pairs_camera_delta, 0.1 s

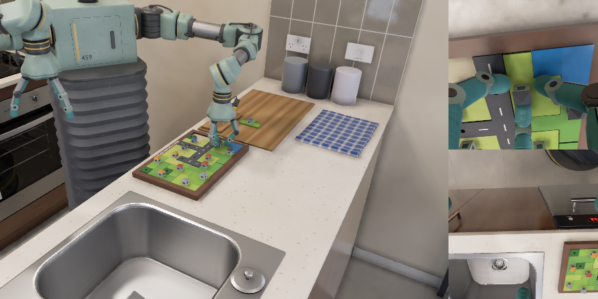R -467 -113 1085, -5 87 50, 87 -21 45, 142, tips 0 -82 147, 71 41 147, -71 41 147. L -14 -26 1378, -5 88 48, 100 8 -5, 26, tips 0 21 145, 20 -12 145, -17 -10 145. Base. Camera 694, 5 -87 -49

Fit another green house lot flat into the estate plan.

R: position x=+0 y=+0 z=+0 rotation rx=+0.0 ry=+0.0 rz=+0.0 | L: position x=+0 y=+1 z=+0 rotation rx=+0.0 ry=-0.1 rz=+0.0 grip=-4 thumb thumb_x=+0 thumb_y=+0 thumb_z=+1 index index_x=-1 index_y=+1 index_z=+1 middle middle_x=-1 middle_y=+0 middle_z=+0 | base forward=+0 left=+0 turn_left=+0.0
